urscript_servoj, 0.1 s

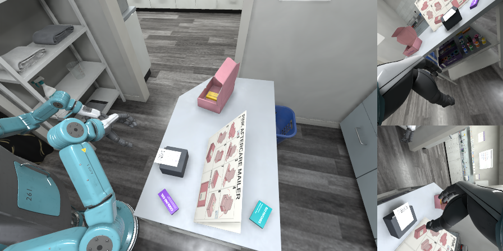R joints 81 24 -48 111 51 -97 -3, 526 -89 313, 43 -26 -86, 52 85 0, 71, tips 15 4 124, 21 90 125, 4 90 126. L joints 11 45 -3 127 54 -80 -1, 417 275 81, 0 0 -100, -85 53 0, 75, tips 15 -1 124, 21 -92 125, 4 -92 125. Torso joints 332. Base. Camera 528 -522 833, 29 51 -81, 81 -58 -8
servoj([1.4181, 0.4221, -0.8326, 1.9344, 0.8986, -1.6843, -0.0511]) # right
rq_move(66) # right
set_thumb([0.015, 0.004, 0.124]) # right
set_index([0.021, 0.090, 0.125]) # right
set_middle([0.004, 0.090, 0.126]) # right
servoj([0.1920, 0.7888, -0.0453, 2.2130, 0.9456, -1.4025, -0.0224]) # left
rq_move(55) # left
set_thumb([0.015, -0.001, 0.124]) # left
set_index([0.021, -0.092, 0.125]) # left
set_middle([0.004, -0.092, 0.125]) # left
set_torso([0.332])
set_base([0.000, 0.000, 0.0000])

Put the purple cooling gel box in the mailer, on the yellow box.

servoj([1.4179, 0.4210, -0.8333, 1.9303, 0.8981, -1.6820, -0.0532]) # right
rq_move(64) # right
set_middle([0.004, 0.091, 0.126]) # right
servoj([0.1956, 0.7883, -0.0477, 2.2086, 0.9463, -1.4032, -0.0238]) # left
set_thumb([0.015, -0.002, 0.124]) # left
set_base([-0.024, -0.028, 0.0273])
